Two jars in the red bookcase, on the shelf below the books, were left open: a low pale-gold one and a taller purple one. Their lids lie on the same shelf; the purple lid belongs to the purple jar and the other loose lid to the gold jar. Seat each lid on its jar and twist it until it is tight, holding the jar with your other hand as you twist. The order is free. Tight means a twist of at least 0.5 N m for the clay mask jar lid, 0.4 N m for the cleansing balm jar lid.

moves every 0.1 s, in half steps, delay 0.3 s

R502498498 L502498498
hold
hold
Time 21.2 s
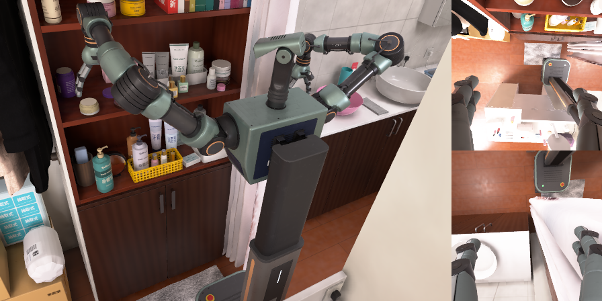C538 R596696614500600500413500451126t500425646i512574647m488574647e662622573 L411654523500600500587500549126t500575645i512426647m488426647e454618460

hold
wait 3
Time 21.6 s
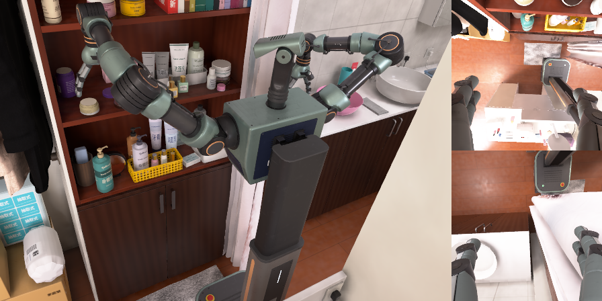C538 R596696614500600500413500451126t500425646i512574647m488574647e662621573 L411654523500600500587500549126t500575645i512426647m488426647e454618460

hold
hold
hold
hold
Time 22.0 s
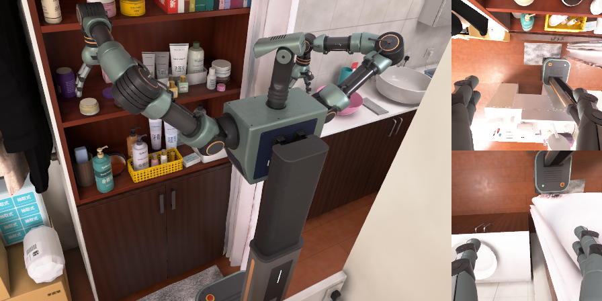C538 R596696614500600500413500451126t500425646i512574647m488574647e662621573 L411654523500600500587500549126t500575645i512426647m488426647e454618460

hold
hold
hold
hold
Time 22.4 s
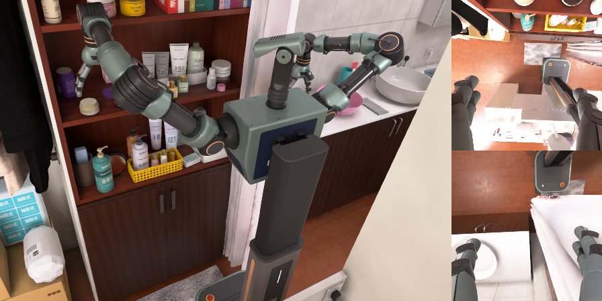C538 R596696614500600500413500451126t500425646i512574647m488574647e662621573 L411654523500600500587500549126t500575645i512426647m488426647e454618460

hold
hold
hold
hold
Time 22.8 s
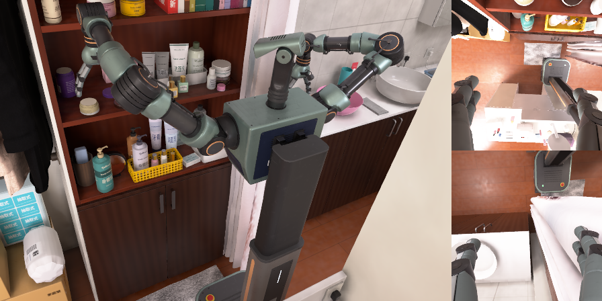C538 R596696614500600500413500451126t500425646i512574647m488574647e662621573 L411654523500600500587500549126t500575645i512426647m488426647e454618460

hold
hold
hold
hold
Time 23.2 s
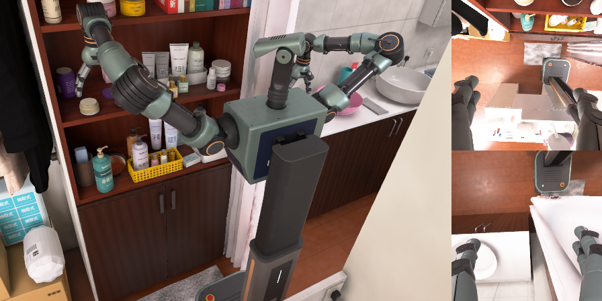C538 R596696614500600500413500451126t500425646i512574647m488574647e662621573 L411654523500600500587500549126t500575645i512426647m488426647e454618460

hold
hold
hold
hold
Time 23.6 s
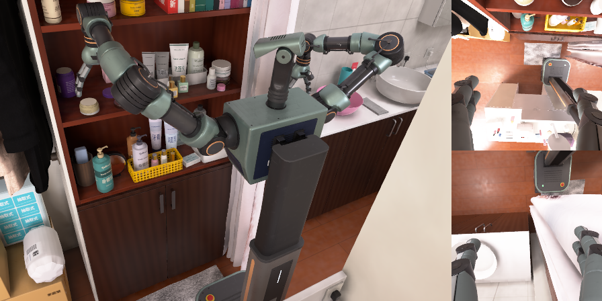C538 R596696614500600500413500451126t500425646i512574647m488574647e662621573 L411654523500600500587500549126t500575645i512426647m488426647e454618460

hold
hold
hold
hold
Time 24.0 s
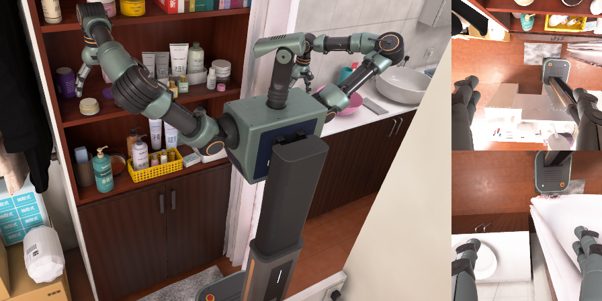C538 R596696614500600500413500451126t500425646i512574647m488574647e662621573 L411654523500600500587500549126t500575645i512426647m488426647e454618460

hold
hold
hold
hold
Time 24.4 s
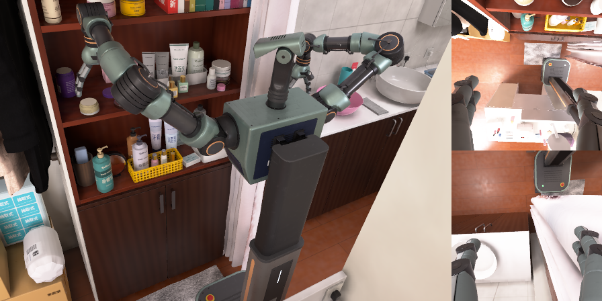C538 R596696614500600500413500451126t500425646i512574647m488574647e662621573 L411654523500600500587500549126t500575645i512426647m488426647e454618460

hold
hold
hold
hold
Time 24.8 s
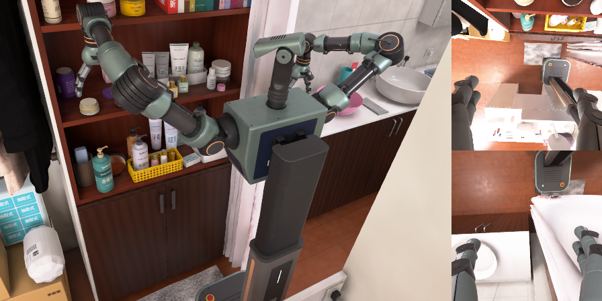C538 R596696614500600500413500451126t500425646i512574647m488574647e662621573 L411654523500600500587500549126t500575645i512426647m488426647e454618460

L504496497
R504488497e502492502 L504486497e500488498
R504470497e502474502 L504470497e500472498
R502456498e500458498 L501456496e500458500
R502450498e495450495 L501450496e502454502
R502452498e497454496 L502452498e502456502
R502462498e503464506 L502462498e498462498
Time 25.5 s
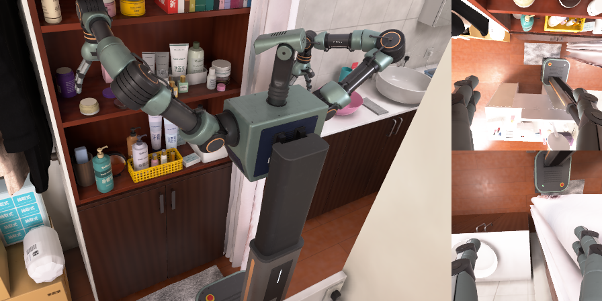C538 R596692614500600500413500451126t500425646i512574647m488574647e662619573 L412649523500600500587500549126t500575645i512426647m488426647e454615460

R502482498e503480508 L502480498e495478497
R502496498
hold
hold
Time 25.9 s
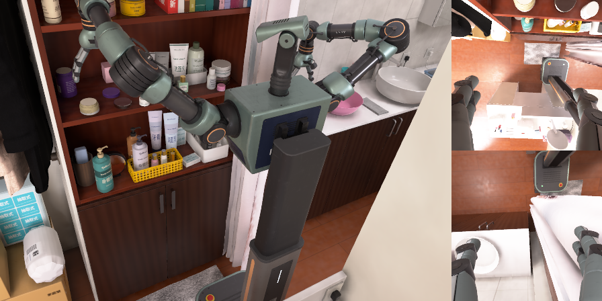C538 R596683614500600500413500451126t500425646i512574647m488574647e662609573 L411640522500600500587500549126t500575645i512426647m488426647e454606460

hold
hold
L514510502506492489500t500497500i500503500m500503500
L526524508513482478500t500489500i500511500m500511500
L533534517517472465500t500488500i500512500m500512500
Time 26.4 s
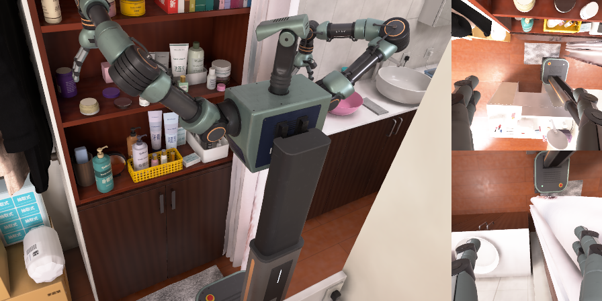C538 R596683614500600500413500451126t500425646i512574647m488574647e662608573 L411640523500600500587500549126t500575645i512426647m488426647e454605460

R500498498 L538540527519464455500t500490500i500511500m500511500
L540542538519460451500t500493500i500511500m500511500
L537538547515460449500t500494500i500510500m500510500
L534530553512460448500t500495500i500504500m500504500
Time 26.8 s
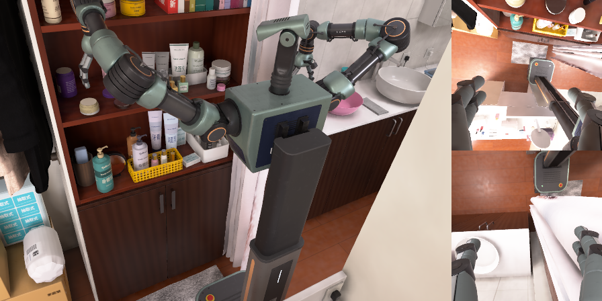C538 R596683614500600500413500451126t500425646i512574647m488574647e662608573 L417645525515598509579483558112t500565646i512436647m488436647e449611457

L531526560510460448500t500494500i500503500m500503500
L532520566510462446500t500501500i500503500m500503500
L528516567508464444500t500493501i500511500m500511500
L527512569507466442500t500497500i500501500m500501500
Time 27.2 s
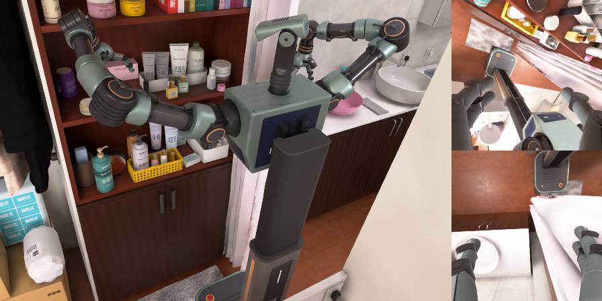C538 R595683614500600500413500451126t500425646i512574647m488574647e662608573 L425653536545585529546450574093t500557646i512447647m488447647e439627455

L525506569507470442500t500491500i500505500m500505500
L527500571509472440500t500500499i500496500m500496500
L527494569511474438500
L523488559512480444500e486602514
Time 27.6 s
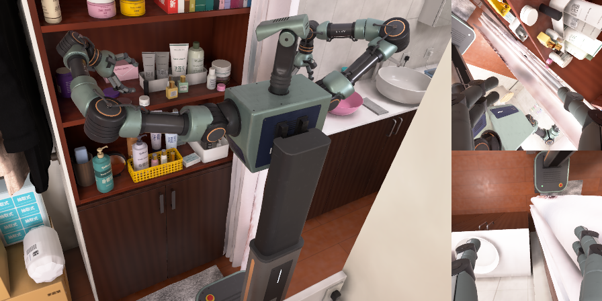C538 R596683614500600500413500451126t500425646i512574647m488574647e662608573 L431657552565558548500436577081t500552647i512453647m488453647e432642457

L520484552511482450500
L520480550511484450500
L518480550510484444500
L514476551511482438500
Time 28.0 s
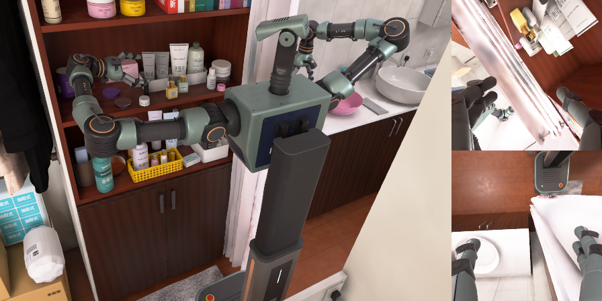C538 R596683614500600500413500451126t500425646i512574647m488574647e662608573 L436655567573523564458441569084t500551646i512450647m488450647e429659460

L507478549510482436500
L503482546507482436500
L498486543505482437500
L494492541502482435500
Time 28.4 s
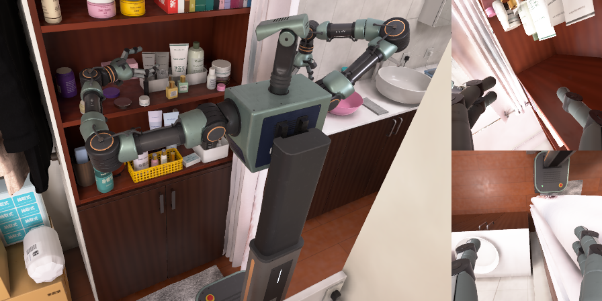C538 R596683614500600500413500451126t500425646i512574647m488574647e662608573 L440650578567487573428461558085t500552646i512450647m488450647e428674463

L490496540500484435500
L486500539498486434500
L481504537498486434500
L479508536500486435500
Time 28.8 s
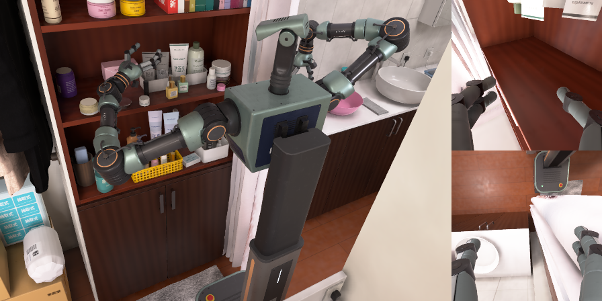C538 R595683614500600500413500451126t500425646i512574647m488574647e662608573 L438647589542457580412500547085t500552646i512450647m488450647e432692467

L476506530502486435500
L472506527504486435500
Re500502500 L467504521507486436500e566566577
L460504514510486436500
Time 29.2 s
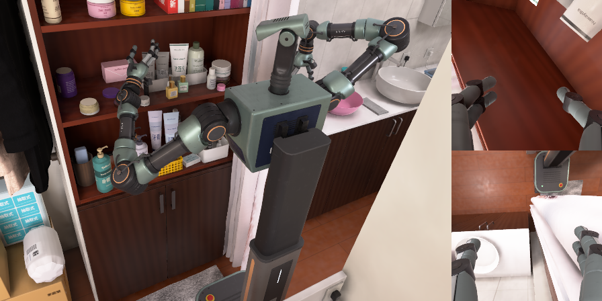C538 R596683614500600500413500451126t500425646i512574647m488574647e662608573 L433648598509445583418544538085t500552646i512450647m488450647e442713478

L460502506515486437500
L462510500517484437500
L461510494521484438500
L460512490523482438500
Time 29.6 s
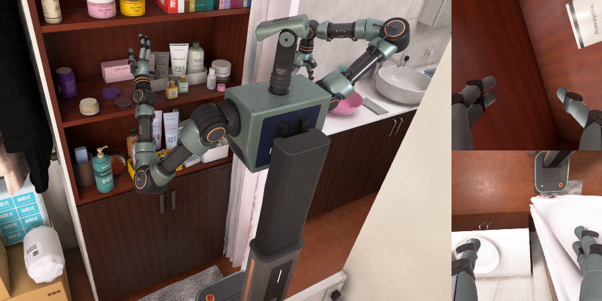C538 R596683614500600500413500451126t500425646i512574647m488574647e662608573 L425649603473445579445576534085t500552646i512450647m488450647e456727494

L461516484523480438500
L464520477524480442500
L468526473527480441500
L473530470528478443500
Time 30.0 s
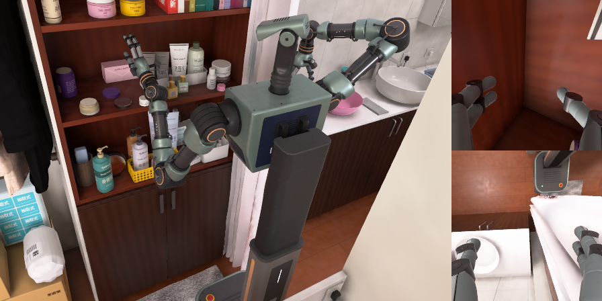C538 R596683614500600500413500451126t500425646i512574647m488574647e662608573 L415652602439455566481589542085t500552646i512450647m488450647e470733510

L475536467527476441500
L481540467527476441500
L489544465530476443500
L495548464530474445500
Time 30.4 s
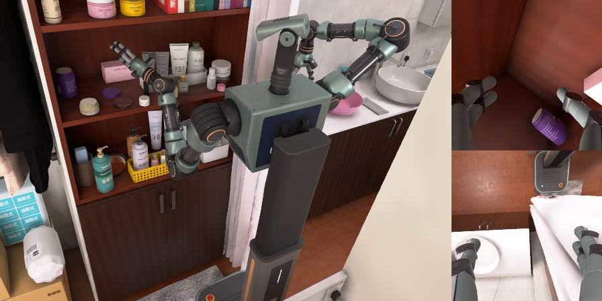C538 R596683614500600500413500451126t500425646i512574647m488574647e662608573 L408658597415477548511580558085t500552646i512450647m488450647e480732523

L501550467528472445500
L508550471528472445500
L516552473530470445500
L521548479527470449500
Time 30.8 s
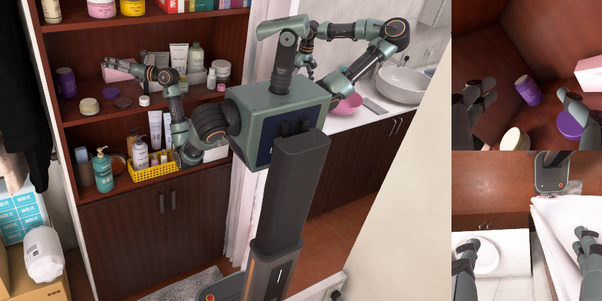C538 R596683614500600500413500451126t500425646i512574647m488574647e662608573 L404669590405507530528556577085t500552646i512450647m488450647e484728532

L524542484524474456500
L523532488519480465500
L521524491514484474500
L513514492507488483500
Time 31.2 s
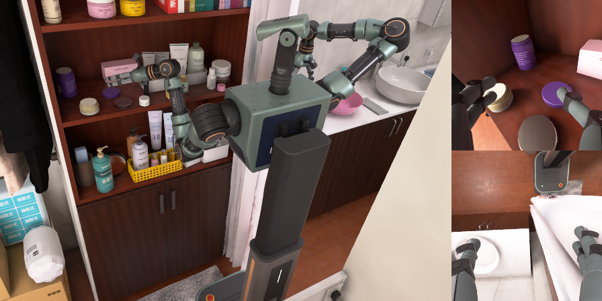C538 R596683614500600500413500451126t500425646i512574647m488574647e662608573 L408681584410540514526526593085t500552646i512450647m488450647e484724540

L505506495
hold
hold
hold
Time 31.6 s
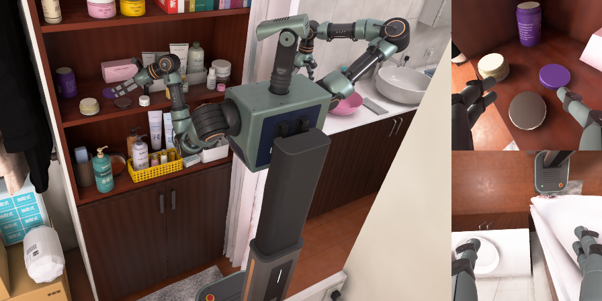C538 R596683614500600500413500451126t500425646i512574647m488574647e662608573 L412687583418557509518511598085t500552646i512450647m488450647e483721542

hold
hold
L499496494
hold
L499498494
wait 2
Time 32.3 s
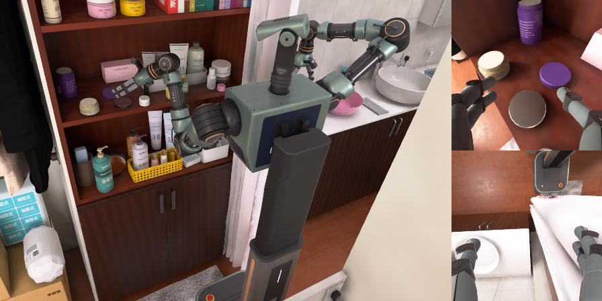C538 R596683614500600500413500451126t500425646i512574647m488574647e662608573 L412687583418557508518511598085t500552646i512450647m488450647e482721543

L500512498
L500528498
L499542496
L499548496
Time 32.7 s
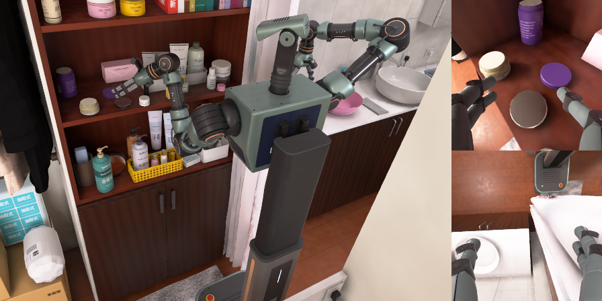C538 R596683614500600500413500451126t500425646i512574647m488574647e662608573 L412687582418557508518511598085t500552646i512450647m488450647e482721542

L499546496
L499536496
L499524496
L500516498
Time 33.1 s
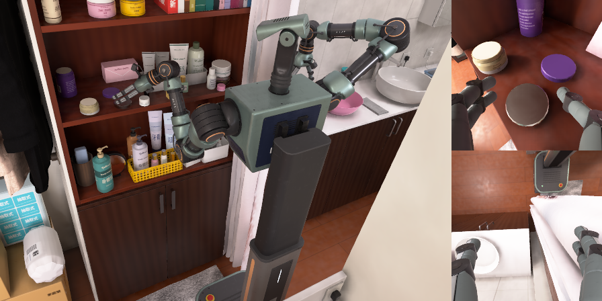C538 R596683614500600500413500451126t500425646i512574647m488574647e662608573 L412695582418557508518511598085t500552646i512450647m488450647e485725537

hold
L500506498t500501500
hold
Lt500495500i500503500m500503500
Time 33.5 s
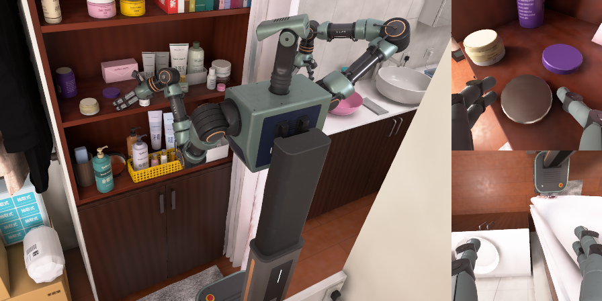C538 R596683614500600500413500451126t500425646i512574647m488574647e662608573 L412701582418557508518511598085t500551646i512450647m488450647e487728534

L499506496t500488500i500511500m500511500
L499506496i500511500m500511500
Lt500490500i500511500m500511500
Lt500504500i500512500m500499500
Li500512500
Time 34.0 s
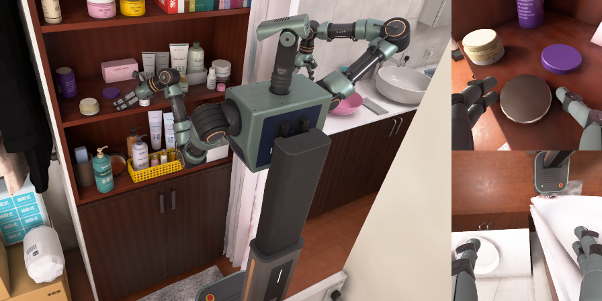C538 R596683614500600500413500451126t500425646i512574647m488574647e662608573 L412701583418557509518510598079t500549645i512453647m488453647e487728534

Lt500497500i500501499m500503499
Lt500488499i500503498m500511499
L500504498t500482499i500506498m500514499
L499496496t500484499
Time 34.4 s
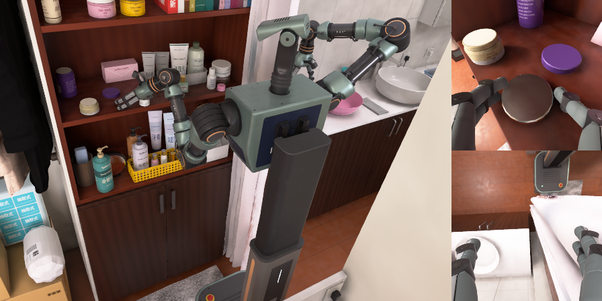C538 R596683614500600500413500451126t500425646i512574647m488574647e662608573 L412701582418557509518510598070t500548646i512468647m488455647e487729533

L495484495t500485499i500506500m500515499
L480472489498502500500m500518498
L463464485500506500500
L448454480500508498500
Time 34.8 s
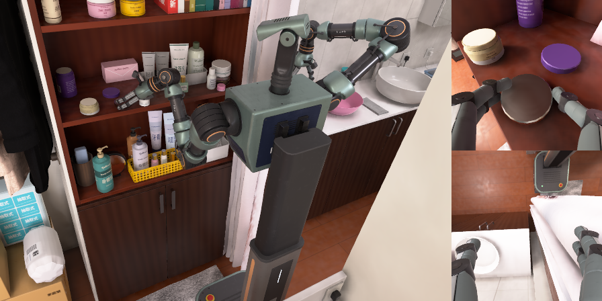C538 R596683614500600500413500451126t500425646i512574647m488574647e662608573 L413701583418557509518511598062t500544646i512473645m488456647e487728534

L436446475500510500500
L425450471500512500500
L418464468500512500500
L418482464502512500500
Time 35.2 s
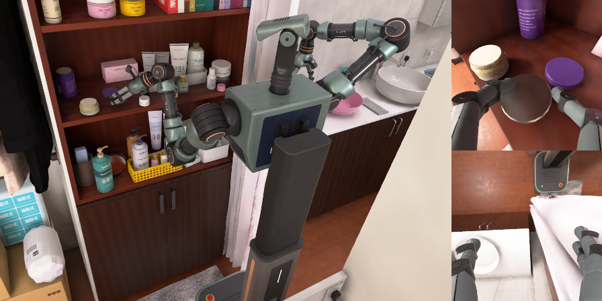C538 R596683614500600500413500451126t500425646i512574647m488574647e662609573 L406694580419557511521511597060t500543646i512476645m488456647e473725532

L419494462502512500500
L436506467500510500500
L458510478500508500500
L480508489
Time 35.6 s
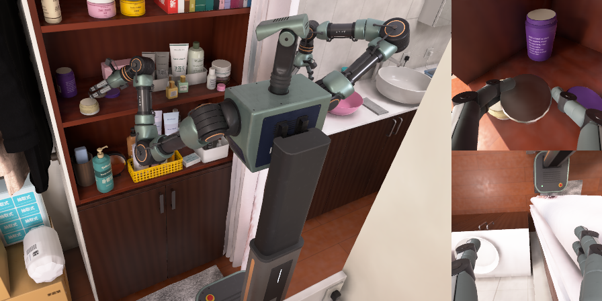C538 R596683614500600500413500451126t500425646i512574647m488574647e662609573 L388686575420557518529511595060t500543646i512476645m488456647e447715516

hold
hold
hold
hold
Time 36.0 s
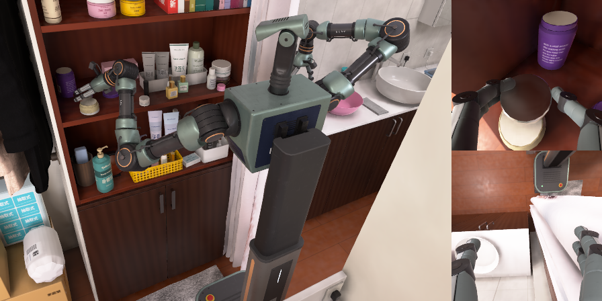C538 R595683614500600500413500451126t500425646i512574647m488574647e662608573 L377688569421557522534511593060t500543646i512476645m488456647e438709501

hold
hold
hold
hold
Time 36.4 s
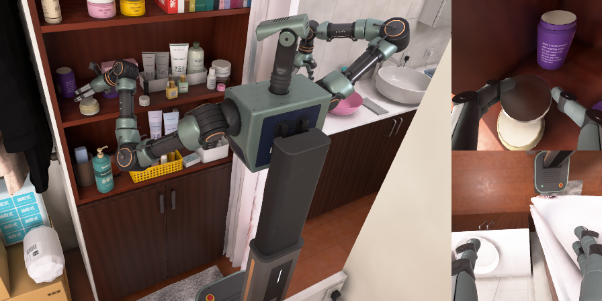C538 R596683614500600500413500451126t500425646i512574647m488574647e662608573 L378688570421557522535511593060t500543646i512476645m488456647e438709501

hold
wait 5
L511498492
L518498487
L524498482
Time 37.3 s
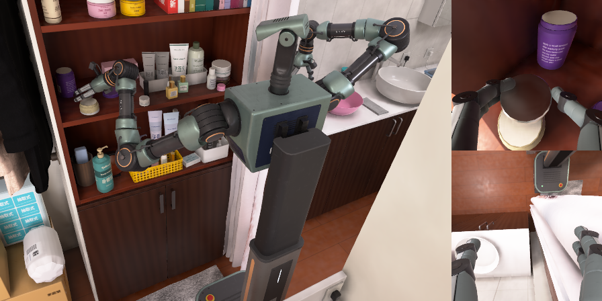C538 R596683614500600500413500451126t500425646i512574647m488574647e662608573 L378688570421557522535511593060t500543646i512476645m488456647e438709501

L525500480
L522500483
L514500486
L507504493
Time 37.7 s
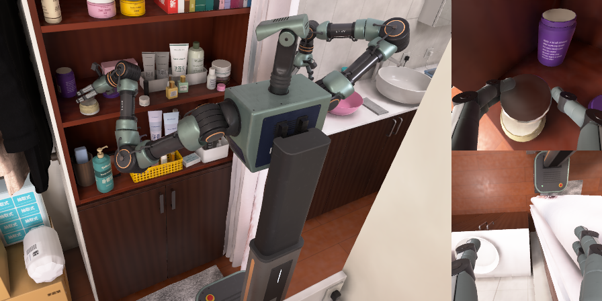C538 R596683614500600500413500451126t500425646i512574647m488574647e662608573 L381688568421557522535511593060t500543646i512476645m488456647e438709498

L504510497
L502512498
L502510498
L502508498
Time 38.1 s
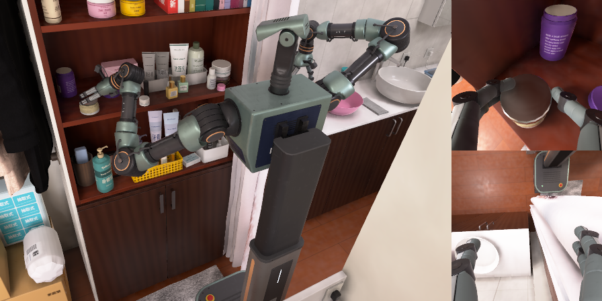C538 R596683614500600500413500451126t500425646i512574647m488574647e662608573 L384689565421557522535511593060t500543646i512476645m488456647e437709494

L502508498
Lt500486498i500502499m500519498
L502502498t500489499m500514499
Lt500497500i500501500m500505500
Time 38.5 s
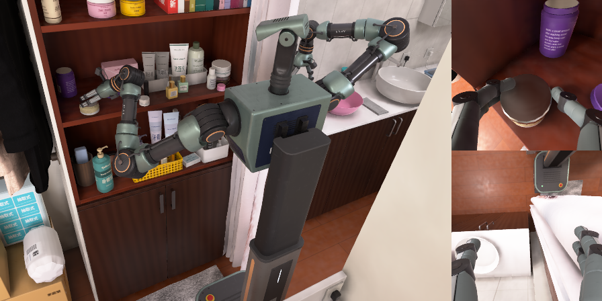C538 R596683614500600500413500451126t500425646i512574647m488574647e662608573 L384691566421557522535511593059t500542646i512476645m488457647e438710493

Lt500501500i500498501m500499500
L499498496t500503500i500496501m500498500
Lt500504500i500495500m500497500
L501498496505498505500t500504500i500495500m500496500
L501500496508498513500t500510500i500479501m500490500
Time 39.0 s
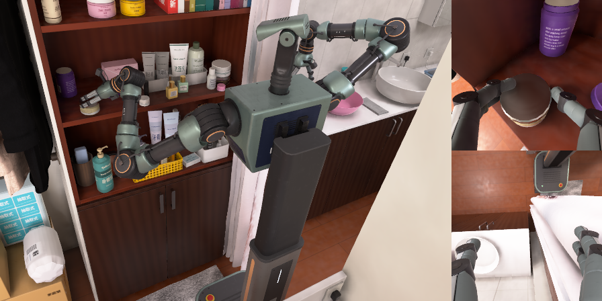C538 R596683614500600500413500451126t500425646i512574647m488574647e662608573 L384692566421557522535511593060t500543645i512477645m488455647e438710493

L503502495511498521500t500507500i500477501m500493500
L503502495516496524500t500503500m500498500
L503502495518496526500i500491500m500502500
L503508495518496528500i500496500
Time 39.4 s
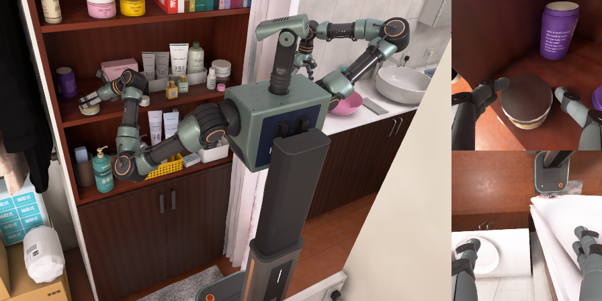C538 R596683614500600500413500451126t500425646i512574647m488574647e662608573 L384692565417551524533510594079t500551646i512463647m488448647e439711490

L503522495516498524500
L504534497511498519500
L504536497508498515500
L501532496508498513500
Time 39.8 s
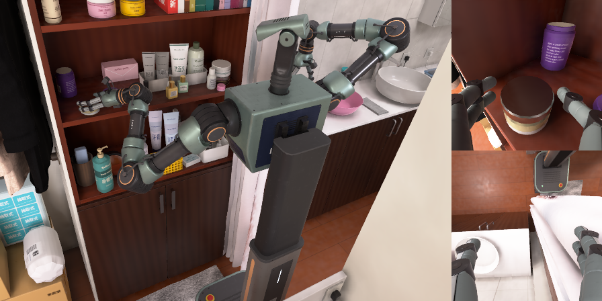C538 R596683614500600500413500451126t500425646i512574647m488574647e662608573 L384694565409531526529503596086t500552646i512450647m488448647e443715483

L501518496
hold
hold
L500500498500500500500m500501500
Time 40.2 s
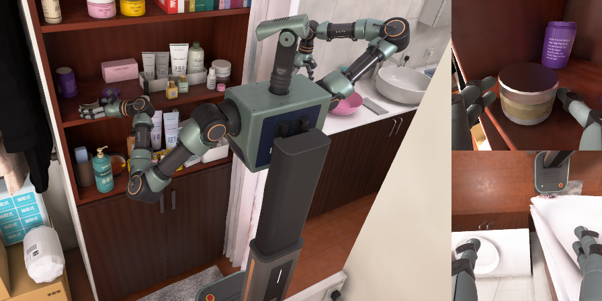C538 R596683614500600500413500451126t500425646i512574647m488574647e662608573 L384701565406520527527500596086t500552646i512450647m488448647e451722478

hold
Lt500496500i500503500m500504500
L500502500m500502500
L500504502t500490500i500507500m500507500
Lt500483499i500513500m500514500
L500504500502500500500t500475497i500519499m500522499
Lt500479496i500517498m500520498
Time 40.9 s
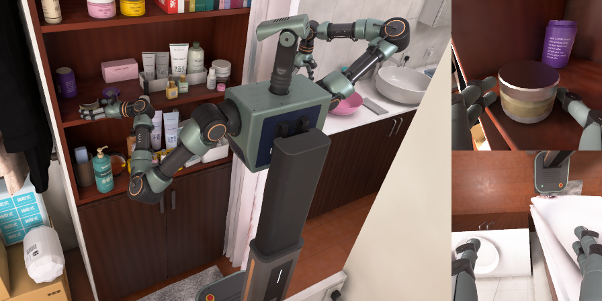C538 R596683614500600500413500451126t500425646i512574647m488574647e662608573 L384701565406519527527501596082t500549646i512451647m488449647e452723478

L500502500t500476494i500526496m500522497
L500490500t500476494m500522497
L503478495i500526496m500522497
L523470478502494500500t500475494
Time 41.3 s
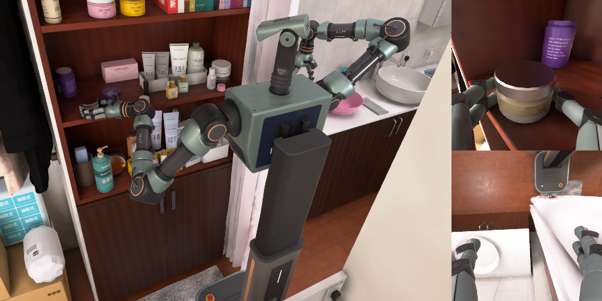C538 R596683614500600500413500451126t500425646i512574647m488574647e662608573 L384701565405519527527501596066t500539645i512456647m488456647e453724479

L548470458502490500500
L570478439500484500500
L578490427500480502500
L579518431500482502500
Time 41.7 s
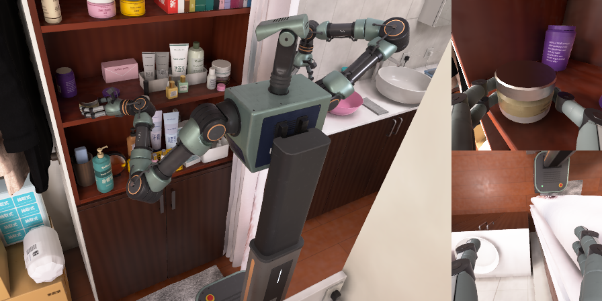C538 R595683614500600500413500451126t500425646i512574647m488574647e662608573 L385698564405519525526500597065t500539645i512457647m488457647e452722478

L571548445500486500500
L562570468500496500500
L562580493500510500500
L565578516500524500500
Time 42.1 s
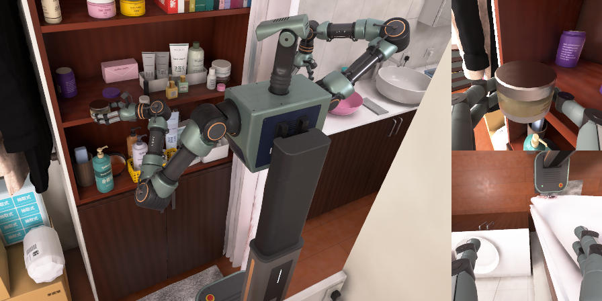C538 R596683614500600500413500451126t500425646i512574647m488574647e662608573 L401697550403519514514500599065t500539645i512457647m488457647e461728474

L568564532500532500500
L569552540500536500500
L565542543500538500500
L561534543500540500500
